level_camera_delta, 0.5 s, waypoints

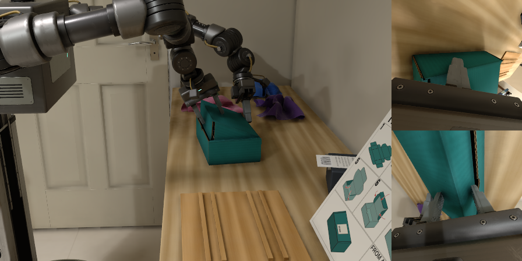R 44 423 1313, 40 89 23, -89 43 -13, 55. L 167 466 1395, 8 82 -57, 11 -57 -81, 0. Base. Camera 538, 0 34 94, 100 1 0

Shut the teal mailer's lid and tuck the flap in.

R497511498496500523499 L500500500500500500500 B500500500
